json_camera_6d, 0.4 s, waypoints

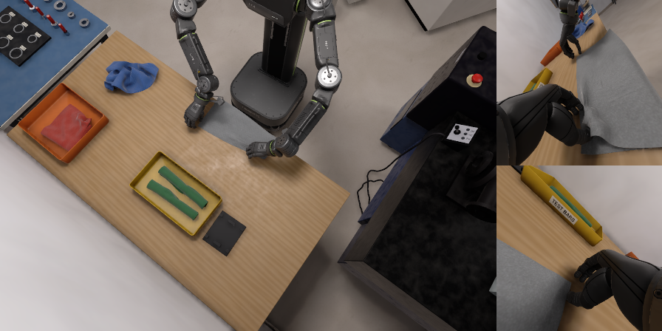R -225 -187 1367, -7 36 93, -63 70 -33, 26, tips 13 20 104, 17 59 105, 3 59 105, -11 59 102, -23 61 92. L 39 -59 1331, -8 27 96, 98 21 3, 35, tips 13 -15 104, 18 -63 105, 3 -63 105, -10 -63 102, -23 -65 92. Base. Camera 2095, 0 -28 -96
{"right": {"position": [-0.225, -0.187, 1.367], "rotation": [0.771, 0.611, -0.179, -0.632, 0.703, -0.325], "gripper": 0.026, "thumb": [0.013, 0.020, 0.104], "index": [0.017, 0.059, 0.105], "middle": [0.003, 0.059, 0.105], "ring": [-0.011, 0.059, 0.102], "little": [-0.023, 0.061, 0.092]}, "left": {"position": [0.039, -0.059, 1.331], "rotation": [0.193, -0.941, 0.277, 0.978, 0.209, 0.026], "gripper": 0.035, "thumb": [0.013, -0.015, 0.104], "index": [0.018, -0.063, 0.105], "middle": [0.003, -0.063, 0.105], "ring": [-0.010, -0.063, 0.102], "little": [-0.023, -0.065, 0.092]}, "base": [0.000, 0.000, 0.000]}

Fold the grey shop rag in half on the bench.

{"right": {"position": [-0.238, -0.182, 1.350], "rotation": [0.771, 0.608, -0.188, -0.625, 0.669, -0.402], "gripper": 0.026, "thumb": [0.013, 0.019, 0.105], "index": [0.017, 0.059, 0.105], "middle": [0.003, 0.059, 0.105], "ring": [-0.010, 0.059, 0.102], "little": [-0.023, 0.061, 0.092]}, "left": {"position": [0.051, -0.062, 1.314], "rotation": [0.145, -0.949, 0.279, 0.985, 0.165, 0.049], "gripper": 0.035, "thumb": [0.012, -0.016, 0.104], "index": [0.018, -0.063, 0.105], "middle": [0.003, -0.063, 0.105], "ring": [-0.010, -0.063, 0.102], "little": [-0.024, -0.065, 0.092]}, "base": [0.000, 0.000, 0.000]}
